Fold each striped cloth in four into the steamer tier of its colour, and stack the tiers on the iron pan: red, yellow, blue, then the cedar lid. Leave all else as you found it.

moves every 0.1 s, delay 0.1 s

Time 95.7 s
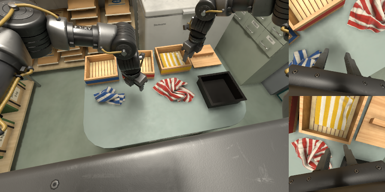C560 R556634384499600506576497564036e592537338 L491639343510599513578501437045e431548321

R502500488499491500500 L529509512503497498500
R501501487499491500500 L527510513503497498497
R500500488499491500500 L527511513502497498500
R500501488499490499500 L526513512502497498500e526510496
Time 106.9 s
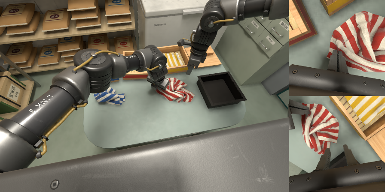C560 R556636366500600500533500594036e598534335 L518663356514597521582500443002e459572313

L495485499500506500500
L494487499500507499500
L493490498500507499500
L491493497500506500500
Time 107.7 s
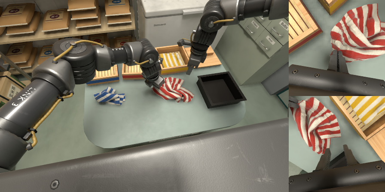C560 R556636366500600500533500594036e598534336 L511656354518596519571500430002e446567317

L479496494500508500500e474492505
L479496493499508500500
L478497493499508500500
L478497493500508500500
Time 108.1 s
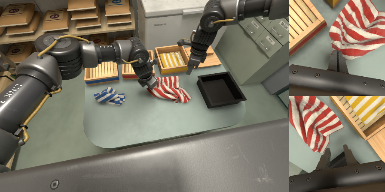C560 R556636366500600500533500594036e598534336 L503654352520597516563500423002e436564319

L477497493500508500500
L478497493500507500500
L479498494500506500500
L481498494500506500500
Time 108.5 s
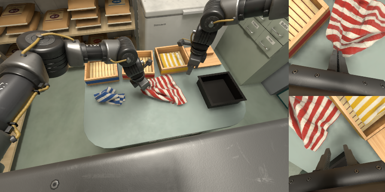C560 R556636366500600500533500594036e598534336 L495653350522596515556500417002e427563319

L482498494500506500500
L484498495500506500500
L487499496500504500500
L491499497499503500500
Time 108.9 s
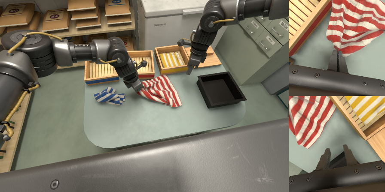C560 R556636366500600500533500594036e598534336 L489653348523596513550500413002e420562318

L494499497
L498499499
hold
hold
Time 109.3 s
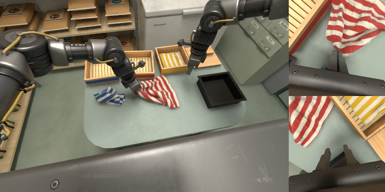C560 R556636366500600500533500594036e598534336 L487652347523597512549499413002e418562318

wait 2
L500500496501499500500
L500500492501496500500e498498500
L500500487500494500500
L500499485500493500500
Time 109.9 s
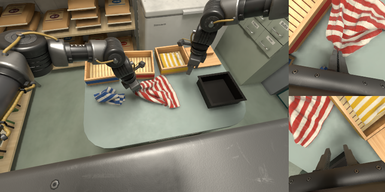C560 R556636366500600500533500594036e598534336 L487653345523596514551500414002e418562318

L500499483500492500500
L500499482500491500500
L500500481500490500500
L500500480500490501500
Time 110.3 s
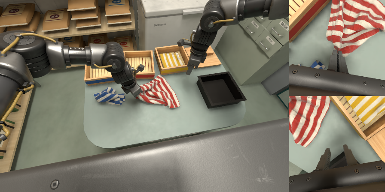C560 R556636366500600500533500594036e598534336 L487652339521596516560500420002e416563318

L500500480500490501500
L501499481500491500500
L500499481500491500500
L500499482500491500500
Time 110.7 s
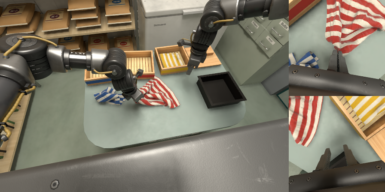C560 R556636366500600500533500594036e598534336 L487652332518596519570501429002e417565317

L500500483500492500500
L500500486500493500500
L500500488500494500500
L500499491500495500500
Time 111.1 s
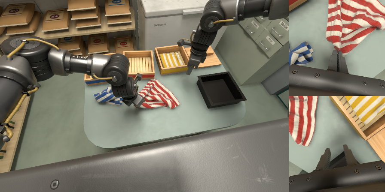C560 R556636366500600500533500594036e598534336 L487652326516596521577501436002e418566317

hold
L500500498
hold
hold
hold
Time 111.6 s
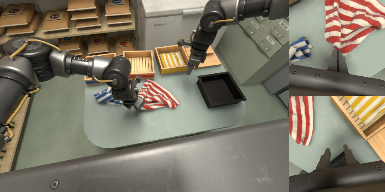C560 R556636366500600500533500594036e598534336 L487652324516596521579501439002e419567317

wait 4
R495500499500496500500
R490501499500491500500
R485501499500487500500
R483501499500486500500
R481501499500484500500
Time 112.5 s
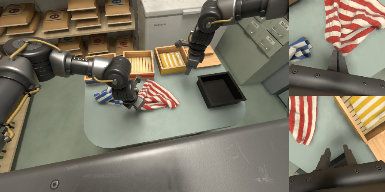C560 R552636366500600500522500598036e594534337 L487652324516596521579501439002e419567317

R480501499500483500500
R479502499500481500500
R477502499500480500500
R476502499500480500500
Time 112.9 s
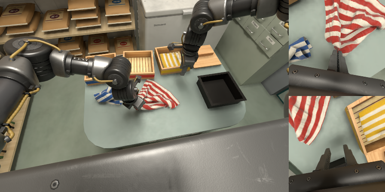C560 R544637365500600500499500600036e588534339 L487652324516596521579501439002e419567317

R476501499500479500500e476496506
R476502498500479500500
R476502499500479500500
R476502499500480500500e479505505
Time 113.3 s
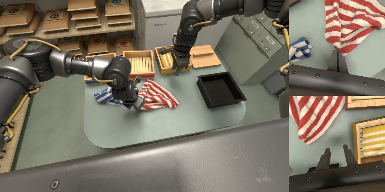C560 R536638365500600500475500597036e581533341 L487652324516596521579501439002e419567317

R477502499499480500500e483507504
R477503498500481500500e483508504 Le502496501
R478503499500482500500
R479502499500483500500
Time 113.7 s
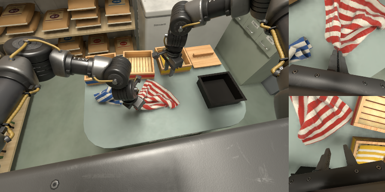C560 R526639364500600500448500586036e572535343 L487652324516596521579501439002e419565318

R481503499500485500500
R481505499500486500500
R482506499500487500500
R482508499500487500500
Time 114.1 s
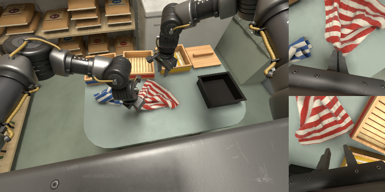C560 R519640364501600500432501574036e565537344 L487652324516596521579501439002e419566318

R482509499500487501500
R482511500500487501500
R483511500500488500500
R484512499500489500500
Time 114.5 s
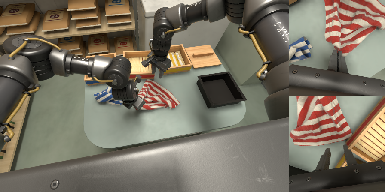C560 R512644364500600500421500561036e558539344 L487652324516596521579501439002e419566318

R485511499500490500500
R488509500500492500500
R491506500500494500500
hold
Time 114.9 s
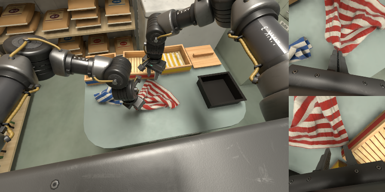C560 R507648364500600499414501551036e552542344 L487652324516596521579501439002e419566318

hold
R500500500
hold
hold
R500504500
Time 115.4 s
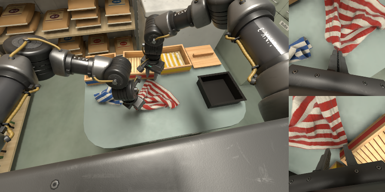C560 R506648364500600499413500549036e552542344 L487652324516596521579501439002e419566318

R500508500
R501512500501500500500
R500514500
R501516500e501518501
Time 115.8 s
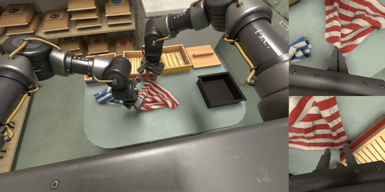C560 R506652364500600500413500549036e551545344 L487652324516596521579501439002e419566318

R501517500
R501517501
R501517501500501500500
R501515500
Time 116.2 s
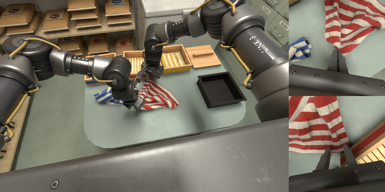C560 R507659364500600500413500550036e551552344 L487652324516596521579501439002e419566318

R500513500
R500511500
R500509500
R501505500
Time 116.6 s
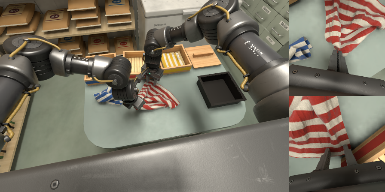C560 R507663364500600500413500550036e550555344 L487652324516596521579501439002e419566318

hold
hold
R500500500
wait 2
R500501500
R500502500
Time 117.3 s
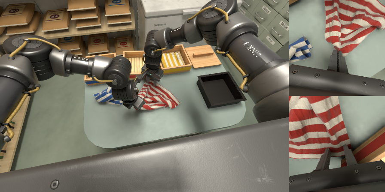C560 R507664364500600500413500550036e550556343 L487652324516596521579501439002e419566318

R500503500
R500503500
R500503500
R500503500
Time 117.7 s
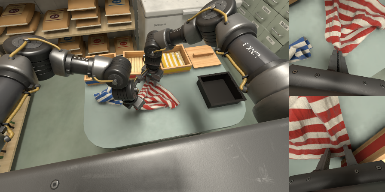C560 R507665364500600500413500550036e550556343 L487652324516596521579501439002e419566318

hold
R500503499500500500490
R500502499500500500490
R500502499
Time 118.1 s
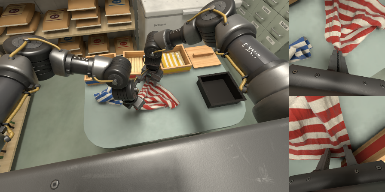C560 R507666365500600500413500550026e550557344 L487652324516596521579501439002e419566318

hold
R500502500500500500493
hold
hold
hold
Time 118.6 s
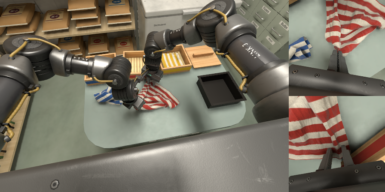C560 R507665365500600501413499550019e550557344 L487652324516596521579501439002e419566318

hold
R501503499
R501503499500500500492
hold
R500502500
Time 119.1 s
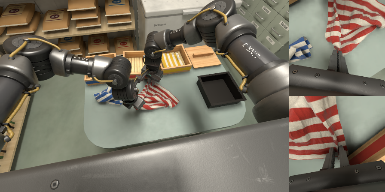C560 R507665365500600501413499550012e550557344 L487652324516596521579501439002e419566318

hold
R500502500499500500496
hold
hold
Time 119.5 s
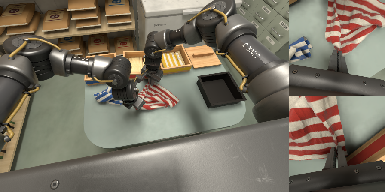C560 R507665365500600500413500550006e550557344 L487652324516596521579501439002e419566318

hold
R501503499500500500495
hold
R501502499
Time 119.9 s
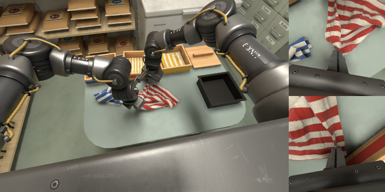C560 R507665365500600501413499550002e550557344 L487652324516596521579501439002e419566318

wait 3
R501500498499501499500 L501499499499500500500
R502497497 L501498498
R503493496499502499500 L501496498499500500500
R504490496500502500500 L500496497
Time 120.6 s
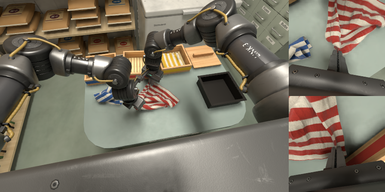C560 R507665364500600500414500551002e551556343 L488652324516597520579500439002e420565318

R505488495500502500500 L500495497
R505487495500503500500 L499495497500501500500
R506486496500504500500 L499493498
R506485496500504500500 L498492499500502500500
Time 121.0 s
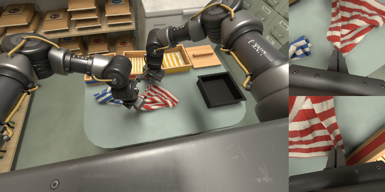C560 R509661362500600500415500553002e553554344 L488650323516597520579500438002e419564318

R507482496500505500500 L498489500500502500500
R508480495500506500500 L497488501500503500500
R509478494499508500500 L497486501500503500500
R510478493499508500500 L496485502500504500500
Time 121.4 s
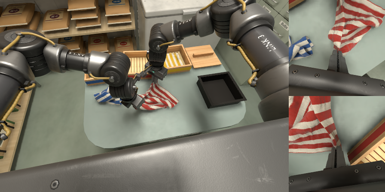C560 R512654360500600500420500560002e560548344 L487646323517597520577500436002e418560318

R509476494500509500500 L496483503500504500500
R510475493500509500500 L496482504500504500500
R510474493500510500500 L496481504500505500500
R511474492500510500500e516480498 L496481505500505500500
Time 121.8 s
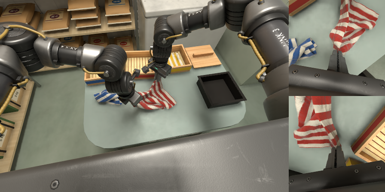C560 R516644358500600500427500569002e566542344 L485639324518597519573500432002e415555319

R510475493500510500500 L496481505499505500500
R509475493499510499500 L497481506500505500500
R508477493499509499500 L497482506500505500500
R508477493500509500500 L497482506500506500500
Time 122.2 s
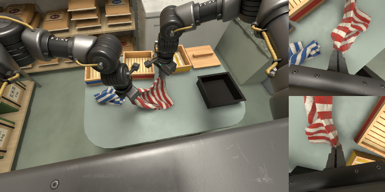C560 R519636355500600500437500578002e571536343 L484633326519597517568500427002e412550319

R508478495500509500500 L497481507500506500500
R508478496500509500500 L497481507500506500500
R507477497500508500500 L498481509500506500500
R506477497500508500500 L498480511500507500500
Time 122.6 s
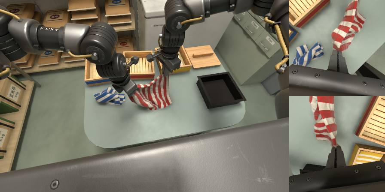C560 R522627354500600500446500584002e576530342 L483626328520597516563500422002e410545318

R506476498500509500500 L498478513500508500500
R506477498499509500500 L498477513500509500500
R506477499500509500500e506483494 L498477514500509500500
R506477499500509500500 L498478514500509500500e496479497
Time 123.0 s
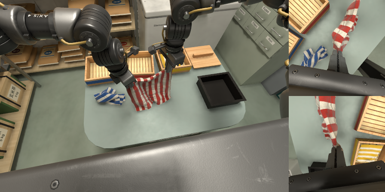C560 R525618353500600500456500590002e580525340 L482618333522597513554500416002e408539317

R505477500500508500500 L498478515500508500500e500475497
R504478500499508500500e503481494 L498478514500508500500e501471496
R504480500499508500500e500478493 L499480514500508500500e501476496
R503482501500507500500e500480493 L499482513500508500500
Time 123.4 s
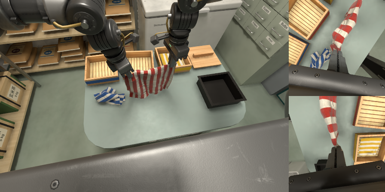C560 R526609353500600500467500594002e581517337 L481609339523597511544499410002e408529316

R502484501500506500500 L499484511500507500500
R502486500500506499500 L499485510500506500500
R502489500500505500500 L500488509500505500500
R502491500500504500500 L500491507
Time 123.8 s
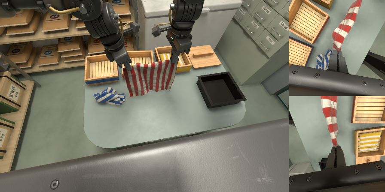C560 R527604353501600499475501597002e582513336 L481603343524597509536499407002e408525315

R501494500 L500495503500502500500
hold
hold
hold
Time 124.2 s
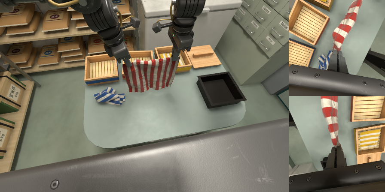C560 R528602353500600499477501597002e582512335 L481601344524597508534499406002e409524315

hold
L500500500
hold
hold
